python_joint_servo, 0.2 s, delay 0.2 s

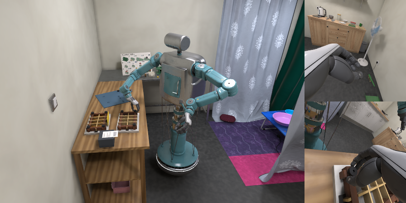R joints 41 44 -52 92 89 -72 -71, 405 -187 64, 0 0 -100, -18 98 0, 30, tips 14 24 125, 24 69 125, 6 69 125. L joints 80 81 -106 122 0 -62 172, 506 423 221, 78 -25 -57, -31 -95 0, 13, tips 15 -33 124, 21 -61 125, 4 -61 125. Torso joints 370. Base. Camera 1347 1162 1020, -57 -67 -47, -76 65 -1
right.servo_j([0.718, 0.762, -0.910, 1.601, 1.551, -1.260, -1.234])
right.gripper.move(0.030)
right.move_thumb(0.014, 0.024, 0.125)
right.move_index(0.024, 0.069, 0.125)
right.move_middle(0.006, 0.069, 0.125)
left.servo_j([1.394, 1.419, -1.845, 2.132, 0.002, -1.087, 2.997])
left.gripper.move(0.013)
left.move_thumb(0.015, -0.033, 0.124)
left.move_index(0.021, -0.061, 0.125)
left.move_middle(0.004, -0.061, 0.125)
torso.move(0.370)
base.move(0.000, 0.000, 0.000)

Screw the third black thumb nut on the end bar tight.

right.servo_j([0.876, 0.606, -1.012, 1.370, 1.600, -1.586, -1.711])
right.move_thumb(0.015, 0.024, 0.125)
left.servo_j([1.394, 1.420, -1.845, 2.134, 0.002, -1.087, 2.997])
left.move_middle(0.004, -0.060, 0.125)
